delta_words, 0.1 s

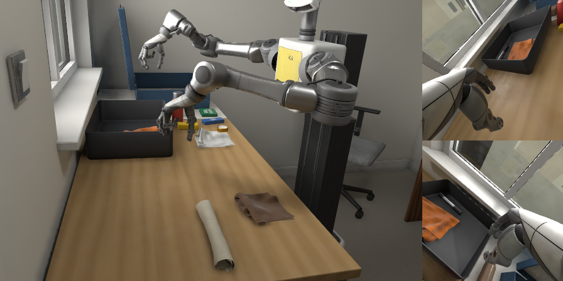R -258 268 1620, 0 100 0, -94 0 -33, 39, tips 14 23 134, 26 78 135, 7 78 135, -11 43 71. L -87 385 1037, 0 100 0, 92 0 -39, 66, tips 12 -10 134, 26 -92 136, 7 -92 135, -11 -43 72. Base. Camera 551, 2 36 93, 100 -5 0

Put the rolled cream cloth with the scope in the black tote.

R right 0 open 1t500500500i500500500m500500500r500500499 L right 19 down 3 near 48 ccw 6 open 1t500500500i500501500m500501500r500500500
